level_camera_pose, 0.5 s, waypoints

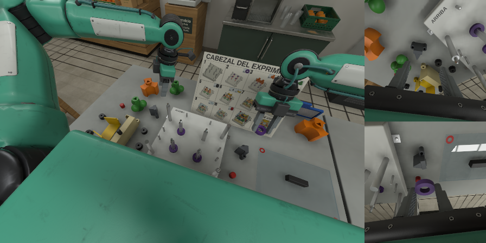R 278 386 218, -9 91 -39, 97 0 -24, 36. L -83 369 404, -25 97 -6, 20 -1 -98, 57. Base. Camera 1387, 0 84 54, 100 0 0
R569596304491591461597500476036 L479592351475597494520499402057 B500500500

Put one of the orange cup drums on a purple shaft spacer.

R530592309499592460600500498000 L459605384493600498520500402061
